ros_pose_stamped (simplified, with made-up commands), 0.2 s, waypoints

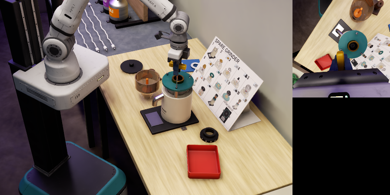R 508 209 303, 1 0 -100, -20 98 0, 16. Base. Camera 1201 -1017 1343, -43 63 -64, 82 57 0
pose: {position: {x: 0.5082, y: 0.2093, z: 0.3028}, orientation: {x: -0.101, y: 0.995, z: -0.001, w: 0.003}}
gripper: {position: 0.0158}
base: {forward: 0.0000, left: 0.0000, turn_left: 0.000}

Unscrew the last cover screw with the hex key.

pose: {position: {x: 0.5077, y: 0.2102, z: 0.3062}, orientation: {x: 0.045, y: 0.999, z: -0.001, w: 0.003}}
gripper: {position: 0.0000}
